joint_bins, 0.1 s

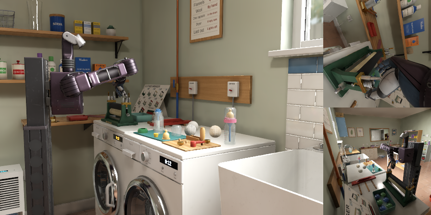R joints 108 -4 -91 95 88 -43 -15, 383 271 1054, 46 20 -87, -39 92 0, 59, tips 12 4 105, 18 76 106, 3 76 106, -11 75 102, -24 78 91. Torso joints 618. Base. Camera 108 -1699 1157, 26 96 -9, 96 -26 0

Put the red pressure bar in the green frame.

134 139 132 139 131 122 138 245 128 128 128 128 128 128 128 128 128 128 128 128 128 128 128 128 128 128 128
